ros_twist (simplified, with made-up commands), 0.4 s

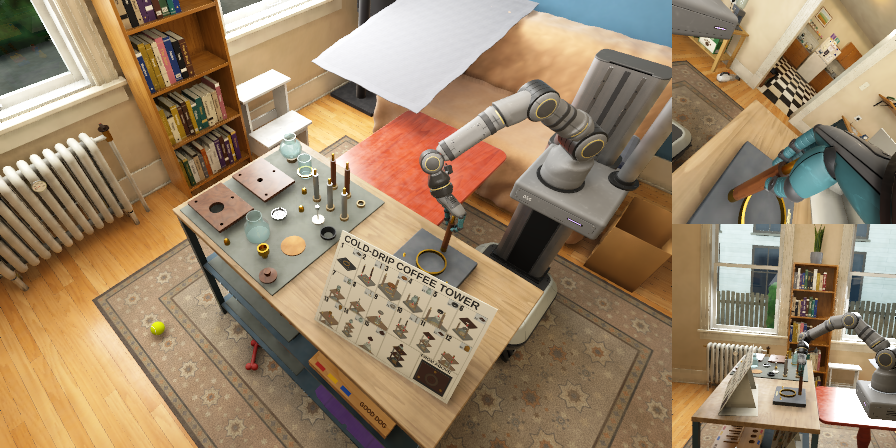R 470 -154 154, -1 4 -100, 16 99 4, 13, tips 13 24 105, 18 49 106, 4 50 105. Base. Camera 1276 137 1063, -47 -46 -75, -69 73 -1

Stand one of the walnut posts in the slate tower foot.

twist: {linear: {x: 0.006, y: -0.001, z: 0.001}, angular: {x: 0.01, y: -0.01, z: -2.10}}
gripper: {position: 0.000}
thumb: {thumb_x: 0.000, thumb_y: 0.000, thumb_z: 0.000}
index: {index_x: 0.000, index_y: 0.000, index_z: 0.000}
middle: {middle_x: 0.000, middle_y: 0.000, middle_z: 0.000}
cmd_vel: {linear: {x: 0.000, y: 0.000}, angular: {z: 0.000}}
